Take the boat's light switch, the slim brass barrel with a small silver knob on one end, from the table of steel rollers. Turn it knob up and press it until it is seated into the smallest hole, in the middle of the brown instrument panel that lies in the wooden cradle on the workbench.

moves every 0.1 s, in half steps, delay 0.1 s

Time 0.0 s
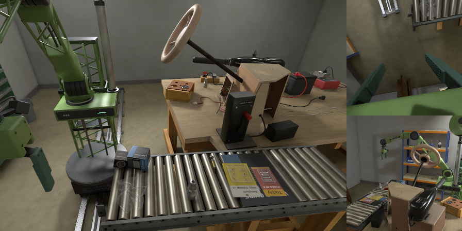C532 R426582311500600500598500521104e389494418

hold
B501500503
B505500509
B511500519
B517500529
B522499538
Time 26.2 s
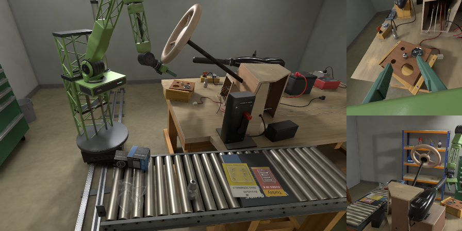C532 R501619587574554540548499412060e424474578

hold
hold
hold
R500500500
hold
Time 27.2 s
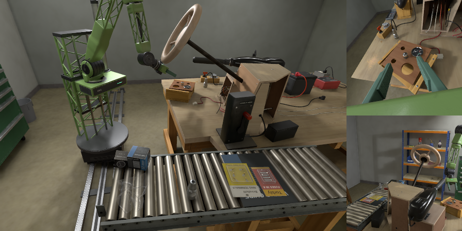C532 R501619587574554540548500412060e424474578

done
